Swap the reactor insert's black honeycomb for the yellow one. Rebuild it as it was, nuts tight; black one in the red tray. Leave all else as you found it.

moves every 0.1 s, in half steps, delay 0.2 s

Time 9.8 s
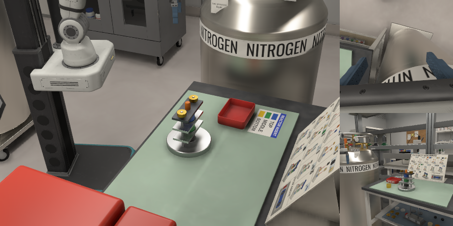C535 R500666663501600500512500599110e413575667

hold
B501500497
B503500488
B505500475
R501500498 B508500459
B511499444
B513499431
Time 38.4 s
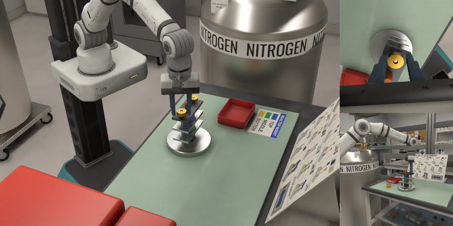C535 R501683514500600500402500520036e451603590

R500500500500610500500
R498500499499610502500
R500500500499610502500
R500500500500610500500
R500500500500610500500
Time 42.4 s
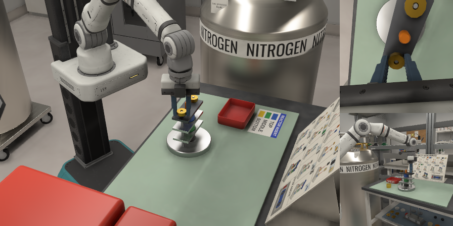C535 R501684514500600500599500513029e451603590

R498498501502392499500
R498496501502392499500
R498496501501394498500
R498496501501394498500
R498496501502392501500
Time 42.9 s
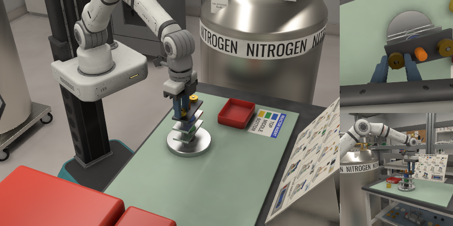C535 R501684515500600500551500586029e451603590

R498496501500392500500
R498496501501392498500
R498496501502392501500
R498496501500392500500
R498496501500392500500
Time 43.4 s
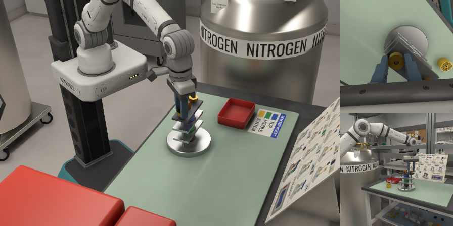C535 R501683515500600500445500584029e451603590

R498496499500394500500
R498496499500394500500
R500498500500398500500
R500498500500408500500
R499498502500444500500
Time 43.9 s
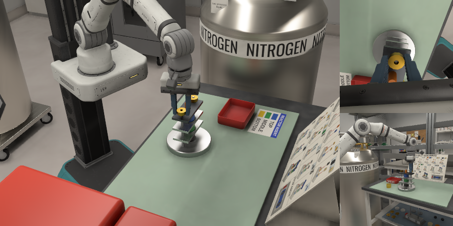C535 R501683515500600500400500509029e451603590

hold
R500500500
hold
R500496500
R500476500500504500500
R497458497500510500500
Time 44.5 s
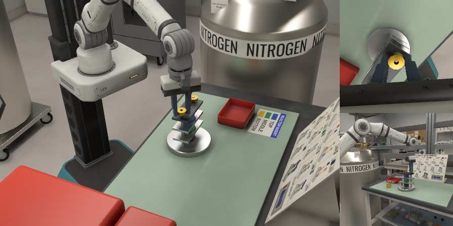C535 R501683515500600500403500476029e451603590

R483472479500520500500
R470500459500532500500
R459522445502536501500
R456528440500538500500
R455528438500538500500
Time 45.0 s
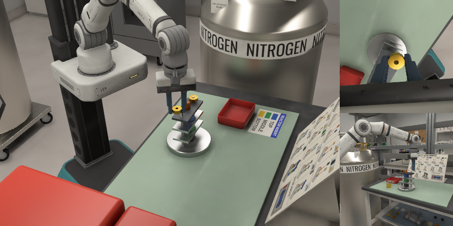C535 R495680507500600500400500498029e449605586

R455530438500538500500
R456536442500538500500
R459540445498538501500
R460544448498536501500
R464550451500536500500
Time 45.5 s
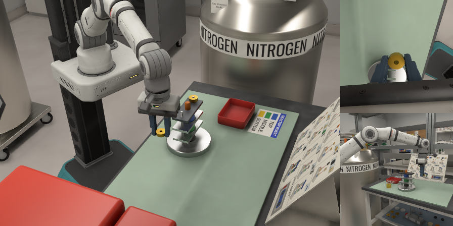C535 R483689491500600500406500533029e446616574

R467554456500538500500
R468558458499538502500
R469562461498538501500
R471566461498536499500
R476566466500532500500
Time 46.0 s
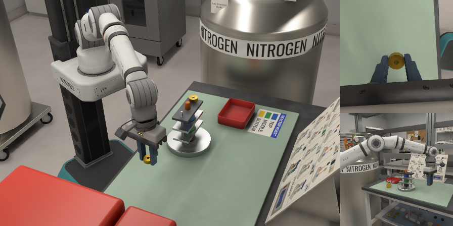C535 R474704479499600500423499564029e443630565

R480564474500526500500
R489552487500516500500
R495536496
R500518500
R500506500
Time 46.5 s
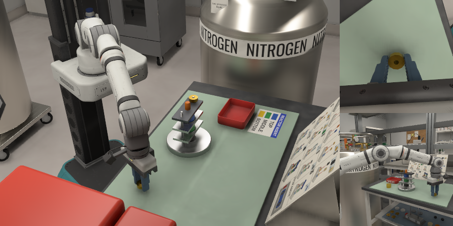C535 R469719473500600501437499578029e441641559

hold
hold
R500504500500500500511
hold
hold
hold
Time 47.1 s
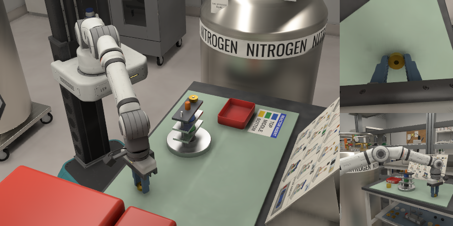C535 R469720473500600500437500578037e441642559

R501486502
R503464505500504500500
R508444510499514502500
R514440518499524502500
R516444525500532500500
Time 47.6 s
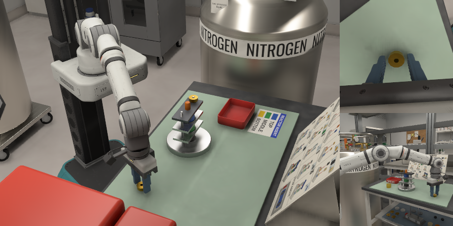C535 R470717473500600500438500579040e441640560

R517452529500536500500
R517456529500538500500
R519460528500538500500
R517460528500536500500
R517460528500536500500
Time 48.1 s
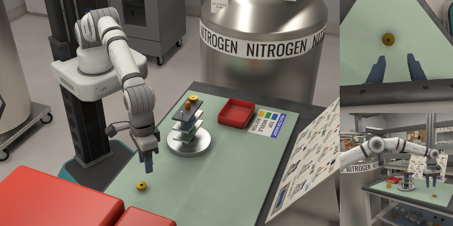C535 R474703480499600500464500593040e443628566

R519460528500536500500
R519460530500536500500
R519462530500536500500
R519464530500536500500
R520468532500536500500
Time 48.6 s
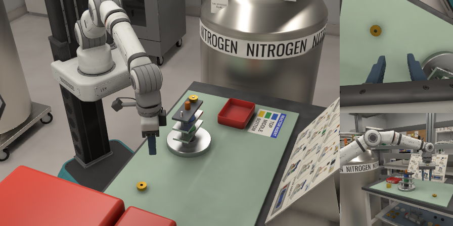C535 R479692487500600500498500600040e444618572

R522470535500538500500
R522472535500538500500
R523476535502536501500
R523476535502536501500
R525480538500536500500
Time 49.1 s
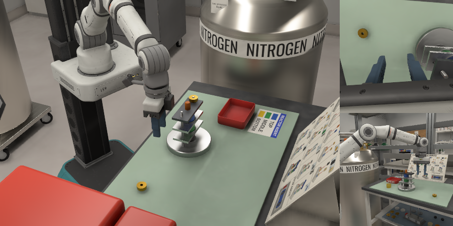C535 R485683497500600499536501593040e446609580

R526480540500536500500
R526484542500536500500
R526486542500538500500
R526488542500538500500
R528488543500536500500
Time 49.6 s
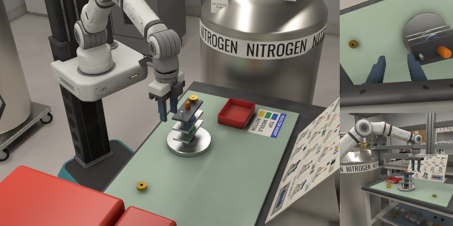C535 R492679507500600500563500578040e447604586

R528488543500536500500
R528488543500536500500
R526488542500536500500
R526488542500536500500
R528488543500538500500
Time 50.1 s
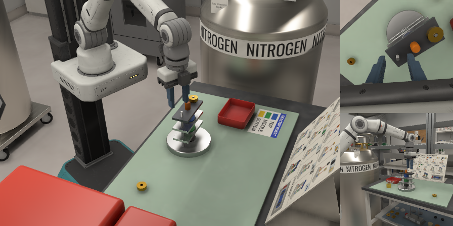C535 R500675519500600499587501549040e450598595

R528488543502538501500
R528488543502536501500
R524492540500536500500
R522500535500534500500
R515508523501530498500
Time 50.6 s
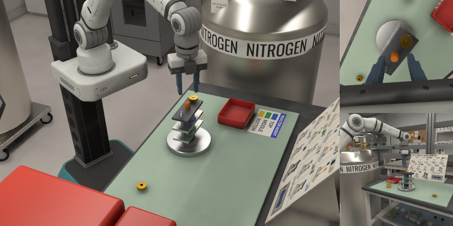C535 R507672530499600500598501519040e451595600

R508516510500522500500
R501514504500514500500
hold
hold
hold
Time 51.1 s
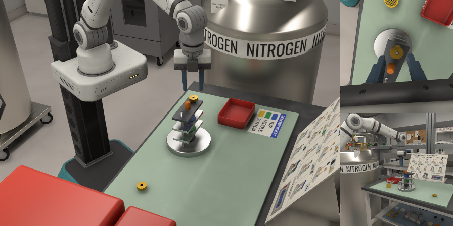C535 R511675535500600500600500494040e452594603

R500500500500508500500
R500502500500516500500
R500504500500522500500
R500506500500528500500
R500508500500532500500
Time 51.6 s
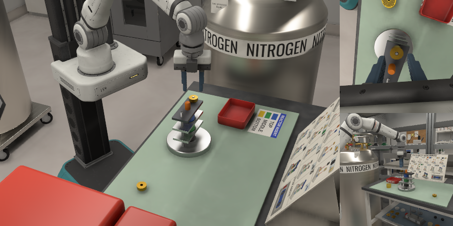C535 R511675535500600500599500488040e452594603

R500508500500534500500
R500510500500534500500
R500512500500532500500
R500520500500528500500
R500526500500522500500
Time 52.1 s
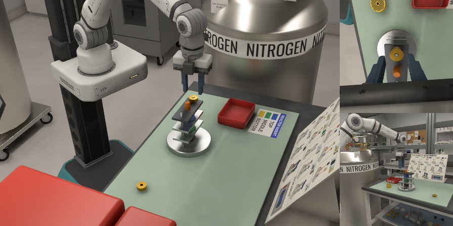C535 R511678535500600500590500457040e453594602

R500530500500512500500
R500528500
R499516502
hold
hold
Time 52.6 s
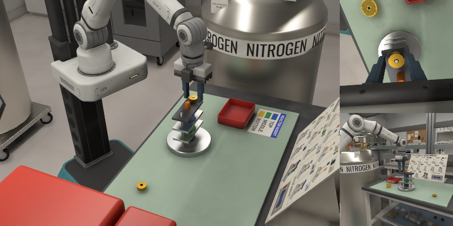C535 R511685535500600500584500445040e454596601

R500500500500500500476
hold
hold
hold
hold
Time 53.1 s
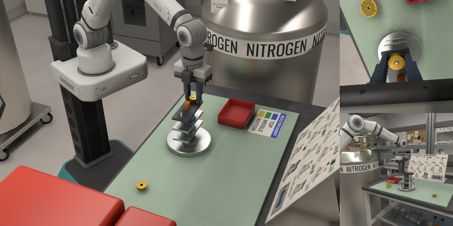C535 R511685535500600500584500445030e454596601

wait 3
R498498499500486500500
R498498499500464500500
R498498499500432500500
R498498499500404500500
R498498499500390500500
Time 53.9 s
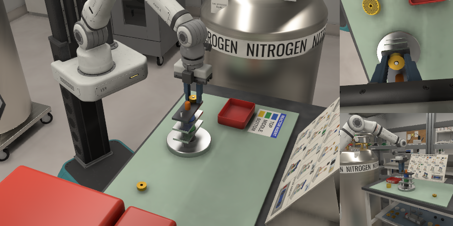C535 R511685535500600500592500461029e454596601

R500496500501388498500
R500496500501388498500
R500496500501390498500
R500496500501390498500
R500496500501390498500
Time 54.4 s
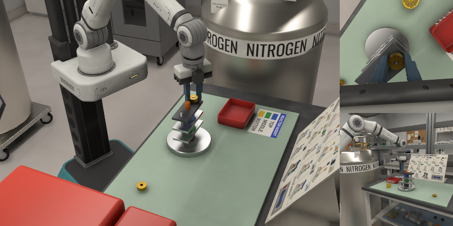C535 R511685535500600500581500558029e454596601

R500496500501388498500
R500496500502388499500
R500496500502390499500
R500496500501390498500
R499496502501390498500
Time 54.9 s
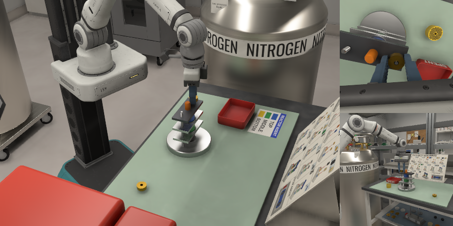C535 R511685535500600500502500600029e454596601

R499494502500390500500
R499494502500388500500
R499494502502388499500
R499494502502390499500
R499494502501392498500
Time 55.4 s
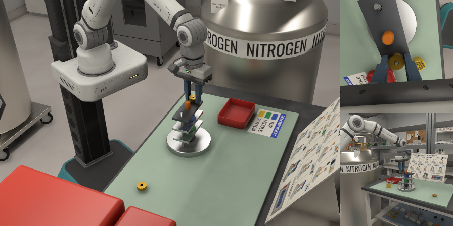C535 R511685535500600500415500553029e454596601

R499494502501396498500
R499494502501408498500
R499494502501444498500
R499494502500480500500
hold
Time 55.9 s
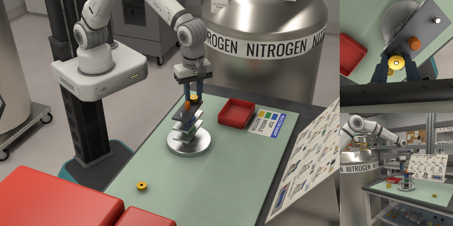C535 R511685535500600500408500460029e454596601

hold
R498494501500528500510
R498494501500558500507
R499494502500584500500
R499500502500600500500
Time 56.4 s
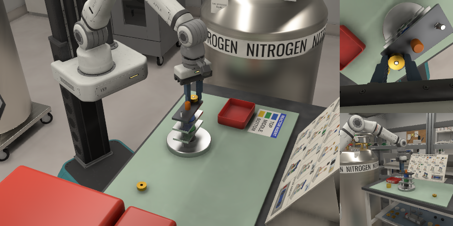C535 R511685535500600500409500459029e454596601

R500504500500608500500
R498502499499612502500
R498500499499612502500
R500500500500612500500
R500500500500612500500
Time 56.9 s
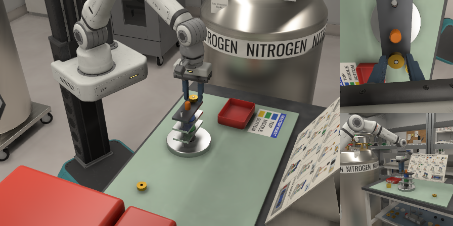C535 R511684535500600500412500547036e453596601

R500500500499610502500
R500500500499610502500
R499500502500612500500
R499500502500612500500
R500500500500610500500
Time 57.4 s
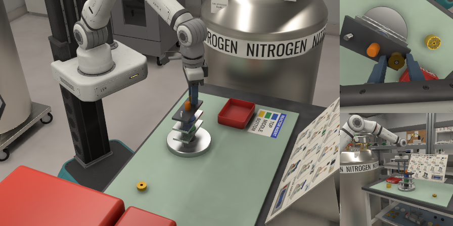C535 R511684535500600500507500600036e453596601

R500500500499610502500
R500500500499612502500
R500500500500612500500
R500500500500610500500
R500500500500610500500
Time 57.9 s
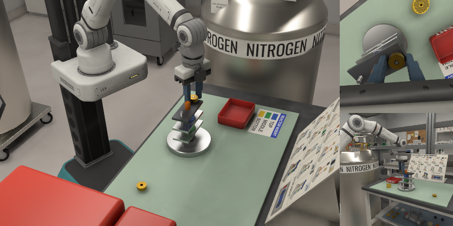C535 R511684535500600500590500544036e454596601

R500500500500612500500
R500500500500612500500
R500500500499610502500
R499500502499610502500
R500500500500612500500
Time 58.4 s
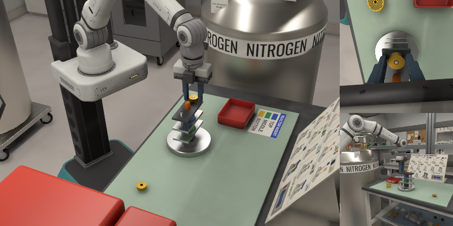C535 R511685535500600500583500445036e454596601

R500500500500612500500
R500500500499608502500
R500500500499592502500
R500500500498568499480
R498500499498524499500
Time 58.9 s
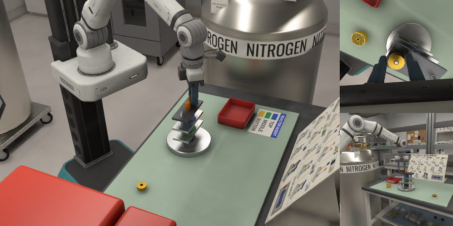C535 R511685535500600500497500400036e454596601

R499498502500480500500
R499498502500436500500
R500498500501404498500
R500498500502390499500
R500498500500388500500
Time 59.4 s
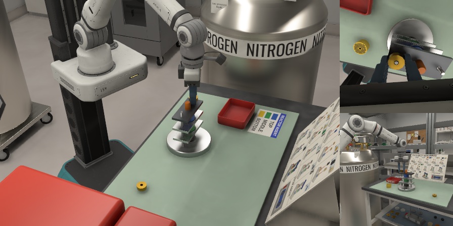C535 R511685535500600499509499400029e454596601

R500498500500388500500
R500498500500390500500
R500498500501390498500
R500498500502388499500
R500498500500388500500
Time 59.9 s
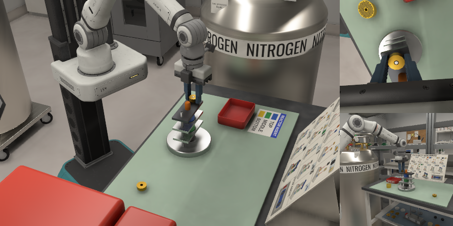C535 R511685535500600500590500457029e454596601

R500496500500388500500
R500496500501388498500
R500496500501390498500
R500496500501390498500
R500496500501388498500
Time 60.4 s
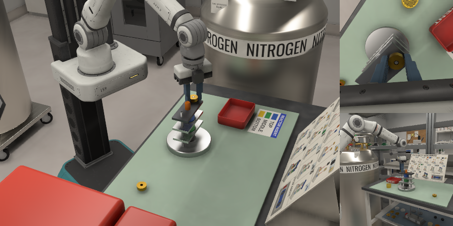C535 R511685535500600500582500557029e454596601

R500496500501388498500
R500496500501388498500
R500496500502390499500
R500496500502390499500
R500496500501388498500
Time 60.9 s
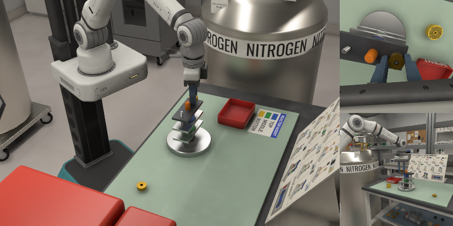C535 R511685535500600499503501600029e454596601

R498496499501388498500
R498496499500388500500
R500496500500388500500
R500494500501390498500
R500494500501390498500
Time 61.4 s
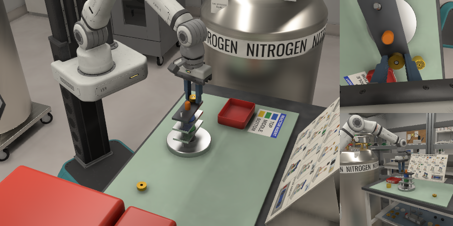C535 R511685535500600500415500553029e454596601

R500494500500396500500
R500494500501408498500
R500494500501444498500
R500494500500480500500
hold
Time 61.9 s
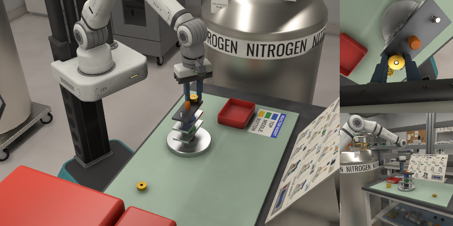C535 R511684535500600500408500460029e454596601

hold
R500494500500528500510
R500494500500558500507
R500496500500584500500
R498498501500602500500
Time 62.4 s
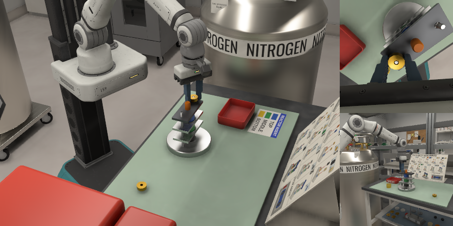C535 R511684535500600500409500458029e454596601

R498502501499610502500
R500500500499612502500
R500500500500612500500
R500502500500610500500
R500500500499610502500
